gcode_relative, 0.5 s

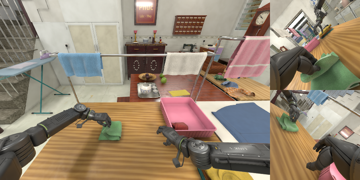R 456 -144 882, 36 20 -91, 80 43 41, 45, tips 12 11 105, 18 68 106, 4 68 105, -11 68 102, -23 69 92. L 564 175 842, 0 -42 -91, -1 91 -42, 0, tips 13 -30 105, 18 -44 106, 3 -43 108, -10 -40 103, -23 -40 92. Base. Head 0 32. Camera 143 0 1382, 85 0 -53, 0 -100 0

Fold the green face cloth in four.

T1 G91 G1 X0.0 Y0.0 Z0.0 A0.0 B0.0 C0.0 S44.9
T2 G91 G1 X-0.9 Y6.9 Z-2.6 A-0.7 B0.0 C0.0 S0.0
